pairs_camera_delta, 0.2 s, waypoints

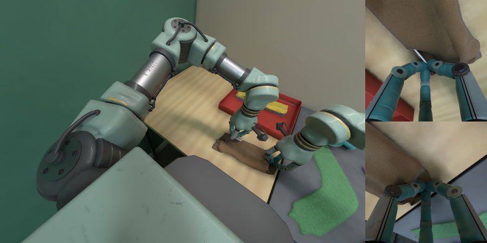R 360 157 476, 0 63 77, 91 32 -26, 0, tips 0 -10 145, 6 3 145, -6 3 145. L 228 61 536, 0 64 77, -64 59 -49, 1, tips 0 11 144, 3 -5 146, -7 -6 144. Base. Camera 482, 0 -64 -77

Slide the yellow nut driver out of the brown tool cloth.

R: position x=+0 y=+3 z=+3 rotation rx=-0.2 ry=+0.0 rz=+0.0 grip=+1 thumb thumb_x=+0 thumb_y=+0 thumb_z=+1 index index_x=+0 index_y=+0 index_z=+1 middle middle_x=-1 middle_y=+1 middle_z=+1 | L: position x=-1 y=-1 z=+1 rotation rx=+0.0 ry=-0.1 rz=+0.0 grip=+23 thumb thumb_x=+0 thumb_y=-22 thumb_z=-15 index index_x=-27 index_y=+19 index_z=-27 middle middle_x=+24 middle_y=+16 middle_z=-21 | base forward=+0 left=+0 turn_left=+0.0
